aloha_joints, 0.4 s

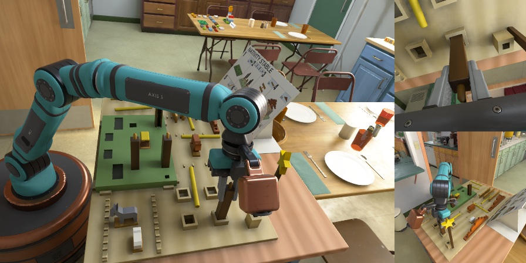R joints 24 29 53 -10 91 54, 863 -394 1039, 4 -20 -98, 98 20 0, 23. Base. Camera 735 -804 1530, 5 80 -60, 99 4 14
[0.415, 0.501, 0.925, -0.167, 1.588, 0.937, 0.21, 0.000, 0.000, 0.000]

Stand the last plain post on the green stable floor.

[0.414, 0.518, 0.836, -0.166, 1.660, 0.927, 0.00, 0.000, 0.000, 0.000]
